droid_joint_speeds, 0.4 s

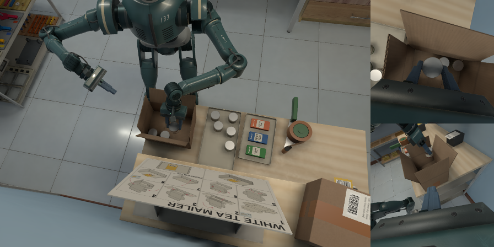R joints 40 77 -29 128 -73 54 -21, 408 -186 249, 36 72 -59, 89 -45 0, 0. L joints 84 30 -79 96 -112 85 53, 547 93 162, 37 -7 -93, -20 -98 0, 47. Torso joints 347. Base. Camera 947 227 1228, -36 -7 -93, -2 100 -7

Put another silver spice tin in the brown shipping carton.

[0.00, 0.00, 0.00, 0.00, 0.00, 0.00, 0.00, 0.97, -0.06, 0.00, -0.02, -0.04, -0.04, -0.08, -0.03, 0.63, -0.001, 0.000, 0.000, 0.000]
